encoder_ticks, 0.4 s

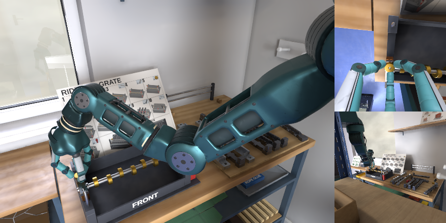R joints -60 38 81 15 -82 159, 324 489 109, 0 0 -100, -10 -100 0, 23, tips 0 -21 152, 15 9 152, -17 10 151. Torso joints 660. Base. Camera -205 324 562, 87 -15 -46, -18 -98 -1
1361,2475,2971,2223,1117,3857,23,0,-21,152,15,9,152,-17,10,151,660,0,0,2048

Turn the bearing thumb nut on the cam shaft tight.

1408,2579,2764,2496,926,3305,24,0,-22,152,16,10,152,-18,11,151,660,0,0,2048
